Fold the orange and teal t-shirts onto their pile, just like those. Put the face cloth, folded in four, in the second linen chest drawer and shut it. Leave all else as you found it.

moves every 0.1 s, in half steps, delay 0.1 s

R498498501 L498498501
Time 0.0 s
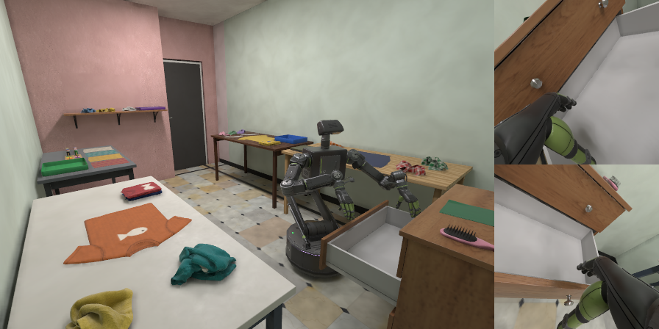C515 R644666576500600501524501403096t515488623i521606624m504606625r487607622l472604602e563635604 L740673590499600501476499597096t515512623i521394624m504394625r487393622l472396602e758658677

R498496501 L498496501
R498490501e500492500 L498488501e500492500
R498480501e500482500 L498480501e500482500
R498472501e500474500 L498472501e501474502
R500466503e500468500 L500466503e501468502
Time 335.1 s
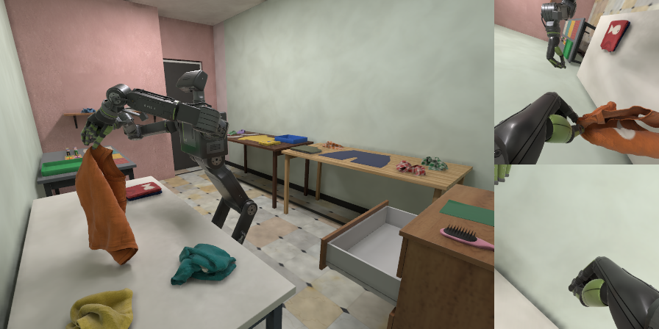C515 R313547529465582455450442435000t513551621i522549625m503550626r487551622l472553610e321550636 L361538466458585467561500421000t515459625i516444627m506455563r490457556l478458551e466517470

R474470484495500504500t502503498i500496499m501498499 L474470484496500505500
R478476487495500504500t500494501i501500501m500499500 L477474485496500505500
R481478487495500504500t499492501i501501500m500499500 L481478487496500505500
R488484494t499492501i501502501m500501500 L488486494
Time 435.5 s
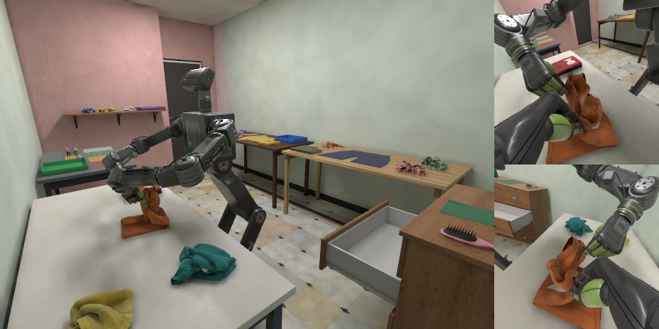C515 R368614524536590523554500416000t516544624i517559625m505548625r487547622l472549609e338567608 L385615499536590523553500415000t514457625i516444627m507455563r490457556l478458551e451559450

R464542482510502483500 L468542484510502483500
R467546482509500486500 L468546484510502483500
R470546482509500489500 L472546486508500487500
R471546484507500490500 L476546488506500491500
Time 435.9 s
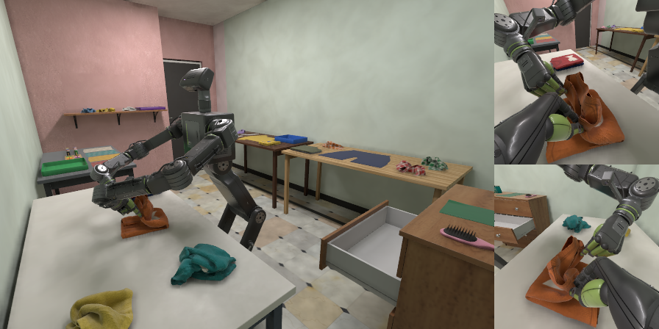C515 R361624520547583530553500415000t516544624i517559625m505548625r487547622l472549609e341572598 L378624495548583530553500415000t514457625i516444627m507455563r490457556l478458551e439564458

R476544488504500492500 L481544487504500492500
R483536490504500495500 L486536491502500493500
R491520494503500498500 L495520496502500496500
L500504500
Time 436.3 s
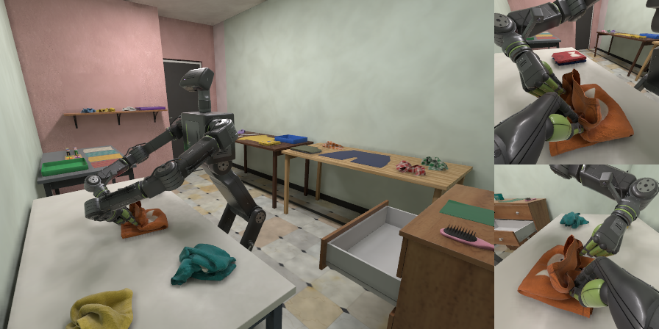C515 R356633517552579533553500415000t516544624i517559625m505547625r487547622l472549609e345575587 L374633493552579533553500415000t514457625i516444627m507455563r490457556l478458551e428569469

L503498500498500501500
hold
hold
hold
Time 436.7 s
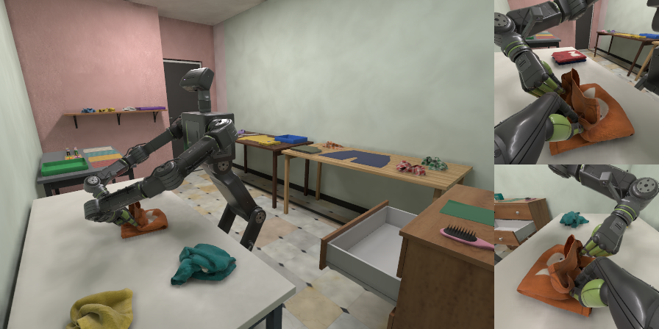C515 R356633517552579533553500415000t516544624i517559625m505547625r487547622l472549609e346575585 L374633493552579533553500415000t514457625i516444627m507455563r490457556l478458551e427569470

hold
R504498502 L504496502
hold
L504496502
